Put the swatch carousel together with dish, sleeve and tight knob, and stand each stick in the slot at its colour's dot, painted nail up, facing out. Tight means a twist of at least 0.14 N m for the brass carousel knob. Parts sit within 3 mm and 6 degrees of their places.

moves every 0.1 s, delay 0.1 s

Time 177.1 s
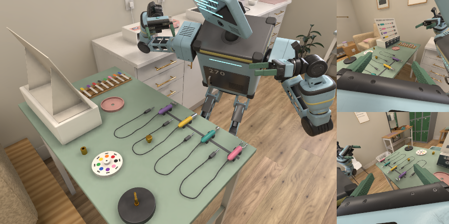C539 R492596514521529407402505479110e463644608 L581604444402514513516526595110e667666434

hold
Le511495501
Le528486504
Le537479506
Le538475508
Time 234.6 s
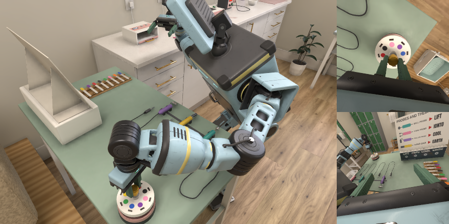C539 R487596525456529415412505547110e525644615 L475649339500600500441500419026e549614348

L500500499500551501500
L500500499500552501500
L499500499499552501500
L499500499499552502500
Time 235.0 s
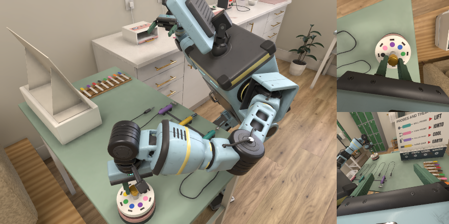C539 R487596525456529415412505547110e525644615 L475649339501600501402501482026e549614348

L499500499499552502500
L498500499500552502500
L498500499500552502500
L498500499500553502500e502497499
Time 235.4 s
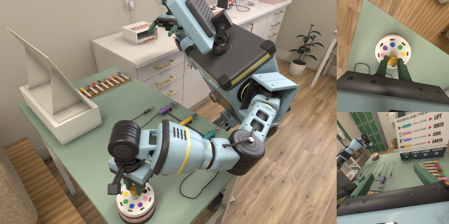C539 R487596525456529415412505547110e525644615 L476650339502600500417501556026e549614348

L497500499500553503500
L497500500500552503500
L497500500501552502500
L497499500501552502500
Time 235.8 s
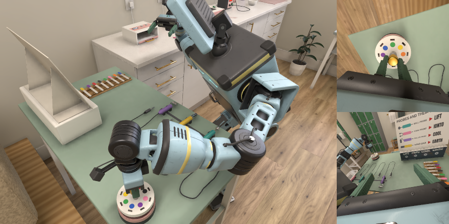C539 R487596525456529415412505547110e525644615 L476650339501600500479501598027e549614348

L497499501501552502500
L497499501501553502500
L497499502501552502500
L497499502500552502500
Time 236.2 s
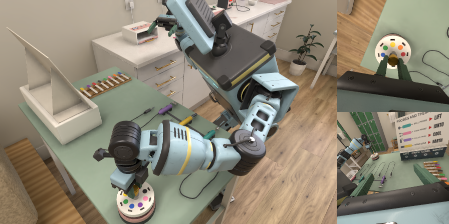C539 R487596525456529415412505547110e525644615 L476650338501600500554500584027e549614348

L497499502500552501500
L498499503500553501500
L498499503501552502500
L498499503501552502500e501497499
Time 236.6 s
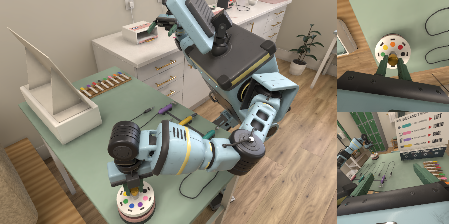C539 R487596525456529415412505547110e525644615 L476650338501600500597499523027e549614348

L498499503500552502500
L499499503500552502500
L499499503501549501500
L500499503501531501500
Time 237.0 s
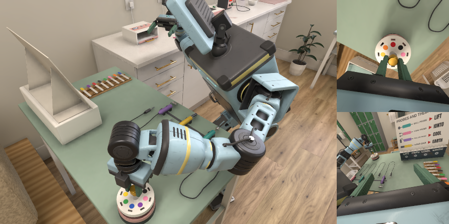C539 R487596525456529415412505547110e525644615 L475650338500600499586499449027e549613348

L500499503501512501500
hold
hold
L500499502501500500515
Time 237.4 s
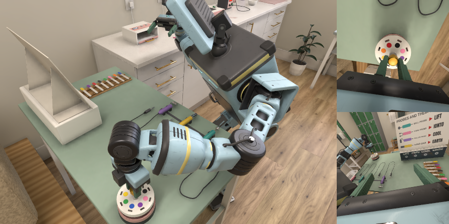C539 R487596525456529415412505547110e525644615 L475650338500600499568499427027e549613348

L500499502501500500511
hold
hold
L500500500501496500500
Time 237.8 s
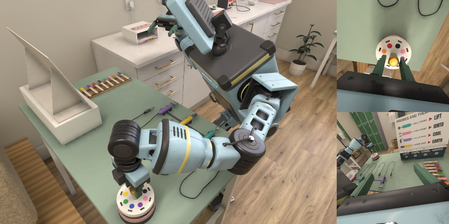C539 R487596525456529415412505547110e525644615 L475649339500600500568500427038e549613348

L500500500501478500500
L500500500500459500500
L500500500500450499500
L500500500500449499500
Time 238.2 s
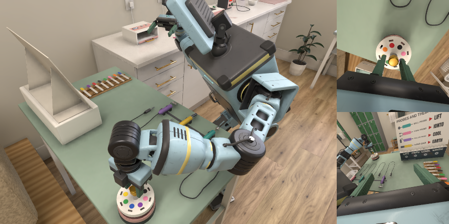C539 R487596525456529415412505547110e525644615 L475649339500600500587500451038e549614348

L500500500500449499500
L500500500500448499500
L500500500501448500500e501498499
L500500500500448500500
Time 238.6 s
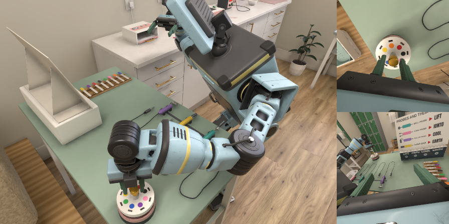C539 R487596525456529415412505547110e525644615 L475649339500600500597500526038e549614348

L500500500500448499500
L500500500501448499500
L500500500501448500500
L500500500500448499500
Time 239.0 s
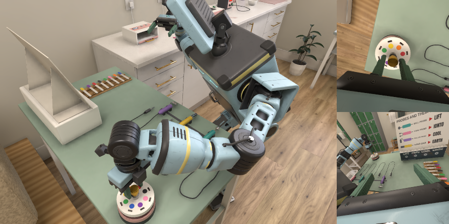C539 R487596525456529415412505547110e525644615 L475649339500600501551499586038e549614348

L500500500500448499500
L500500500500448499500
L500501500500448499500
L500500500500448499500
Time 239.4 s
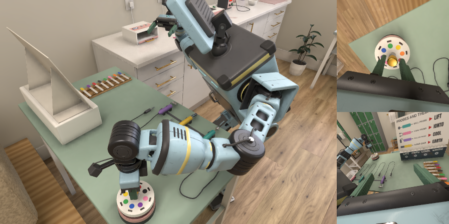C539 R487596525456529415412505547110e525644615 L475649339500600500477500597038e549614348

L500500500500448499500e501498500
L500500500500448500500
L500500500500448500500
L500500500501448499500
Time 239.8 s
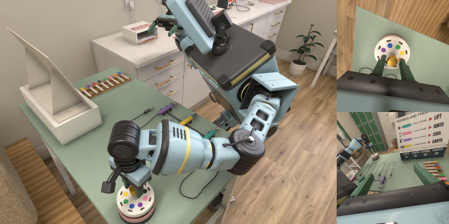C539 R487596525456529415412505547110e525644615 L475649339500600500415500553038e549614348

L500500500501448499500
L500500500500448499500
L500500500500448499500
L500500500500448499500
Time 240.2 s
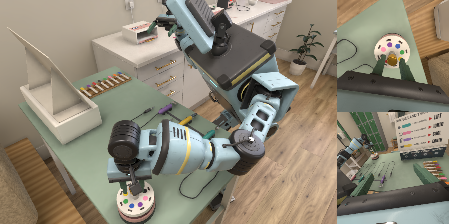C539 R487596525456529415412505547110e525644615 L475649339500600500402500479038e549614348

L500500500500448499500
L500500500500452500500e501498499
L500501501500470500500
hold
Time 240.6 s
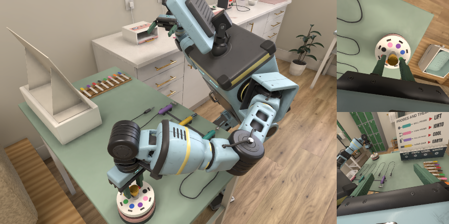C539 R487596525456529415412505547110e525644615 L475649339500600500443500418038e549614348

L500501501501498500500
L499500500
L500500500500500500463
L500500500
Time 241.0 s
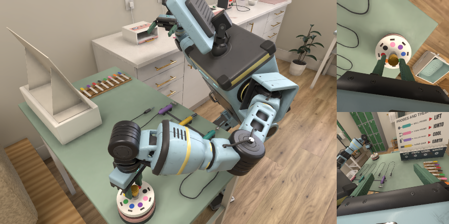C539 R487596525456529415412505547110e525644615 L475650339500600501452500412038e549614348

hold
hold
hold
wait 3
L500500500500522500500
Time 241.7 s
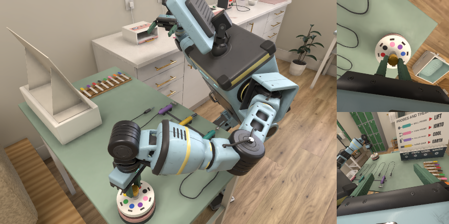C539 R487596525456529415412505547110e525644615 L475650339500600500452500412027e549614348

L500500500500543500500
L500500500500551501500
L500500500500552501500
L500500499499552501500
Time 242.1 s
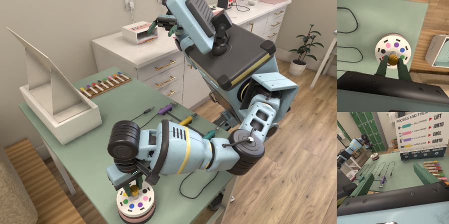C539 R487596525456529415412505547110e525644615 L475650339500600501416501446027e549614348

L499500499499552501500
L499500499500552502500
L498500499500552502500
L498500499500552502500
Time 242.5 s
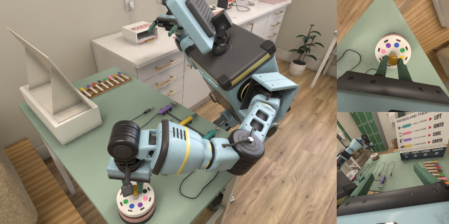C539 R487596525456529415412505547110e525644615 L476650339501600501402501521027e549614348

L497500499500552503500
Re500499500 L497500499500552503500e502496499
L496500499500552503500
L496500500500552503500
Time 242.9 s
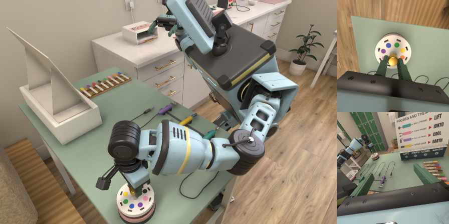C539 R487596525456529415412505547110e525644615 L476650339502600500444501583027e549614348

L496500500500552503500
L496500501501553502500
L496500501501553502500
L496499502501553502500
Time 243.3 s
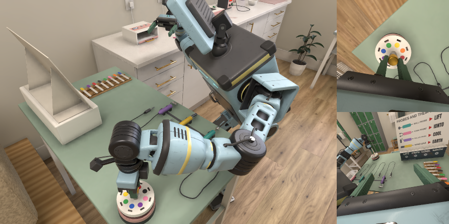C539 R488596525456529415412505547110e525644615 L476650338502600499518500598027e549614348

L496499502501552502500
L496499503501552502500
L496499503501552502500
L496499504501552502500
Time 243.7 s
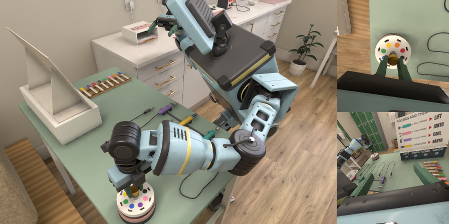C539 R487596525456529415412505547110e525644615 L476650338501600499582499558027e549614348

L497499504501553502500
L497499504501553502500
L498499504501553502500
L498499504501552502500e502497499
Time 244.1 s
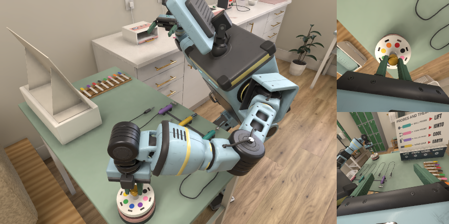C539 R487596525456529415412505547110e525644615 L475650338501600500599499484027e549614348

L499499504501549501500
L499499504501531501500
hold
L500499503501502501500
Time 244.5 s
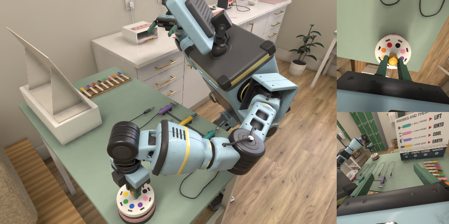C539 R487596525456529415412505547110e525644615 L475650338501600500570499428027e549613348

hold
hold
L500499503501500500514
L500499503501500500511
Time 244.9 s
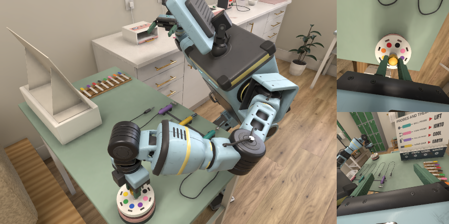C539 R487596525456529415412505547110e525644615 L475650338500600499568500427027e549613348

hold
hold
L500501500500496500500
L500501500500478500500
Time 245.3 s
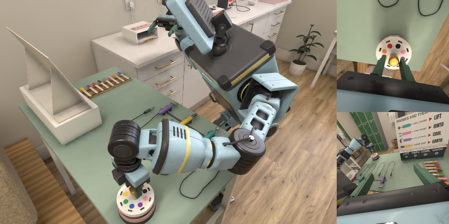C539 R487596525456529415412505547110e525644615 L475649339500600500568500427038e549613348

L500500500500459500500
L500499500501450499500
L500500500501448499500
L499500500500448499500
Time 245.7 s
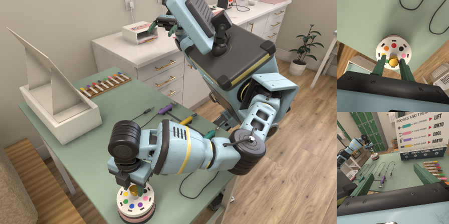C539 R487596525456529415412505547110e525644615 L475650339500600500595500469038e549613348

L500500500500448499500
L500500500500448500500
L500500500500448500500
L500500500500448499500
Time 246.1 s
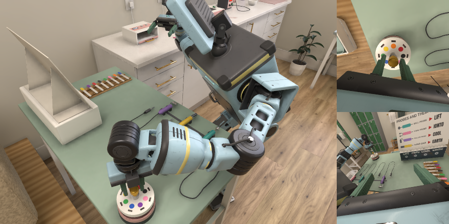C539 R487596525456529415412505547110e525644615 L475650339500600500590500544038e549614348

L500500500501448499500
L500500500501449500500e501498499
L500500500500448500500
L500500500500448499500
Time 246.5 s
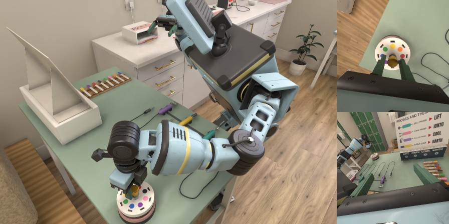C539 R487596525456529415412505547110e525644615 L475650339500600501533499594038e549614348

L500501500500449499500
L500500500500449499500
L500500500500448499500
L500500500501448499500
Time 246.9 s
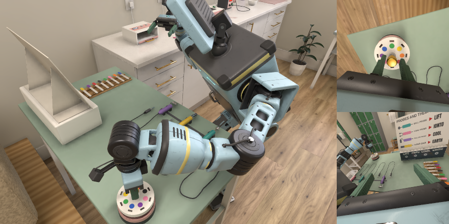C539 R487596525456529415412505547110e525644615 L475650339500600500458500591038e549614348

L500500500501448500500
L500500500500448499500
L500500500500448499500e501496499
L500500500500448499500
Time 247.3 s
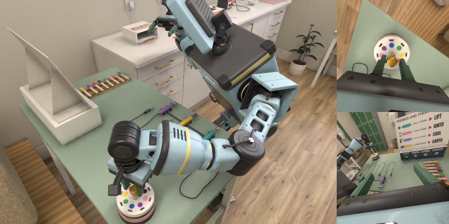C539 R487596525456529415412505547110e525644615 L475650339500600501407500536038e549615348

L501499500500448499500
L500499500500448499500
L500501500500448499500
L500501500500448500500
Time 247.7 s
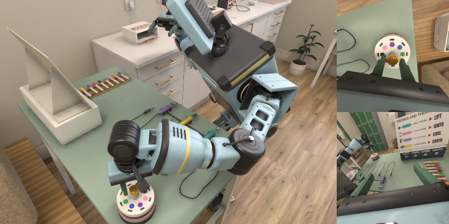C539 R487596525456529415412505547110e525644615 L475649339500600500408500460038e549614348

L500500500500451500500
L500500500501470500500
L500500500501489500500
hold
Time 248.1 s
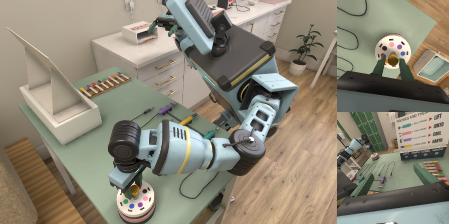C539 R487596525456529415412505547110e525644615 L475650339500600500450500413038e549614348

L500500500
L500500500500500500463
hold
hold
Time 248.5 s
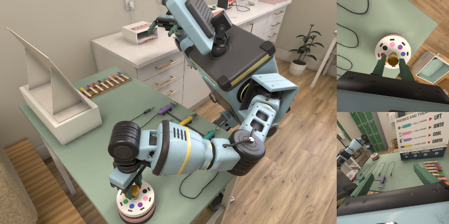C539 R487596525456529415412505547110e525644615 L475650339500600500452500412030e549614348

hold
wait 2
L500500500500522500500
L500500500500543500500
L500500500499552501500
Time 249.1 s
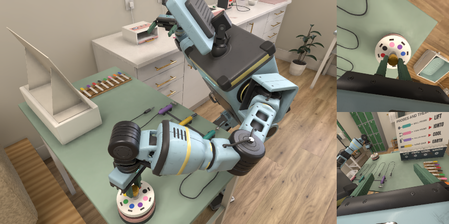C539 R487596525456529415412505547110e525644615 L475650339500600501442500419027e549614348

L500500500499552501500
L499500500500552501500
L499500499500552501500
L498500499499551502500
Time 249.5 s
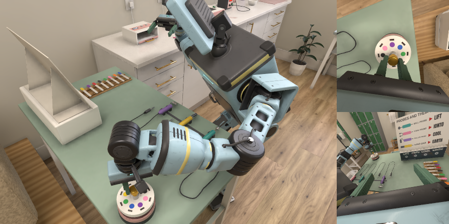C539 R487596525456529415412505547110e525644615 L475650339501600501402501483027e549614348

L498500499499552502500
L498500499500552502500
L497500499500552502500e503496499
L497500500500552503500
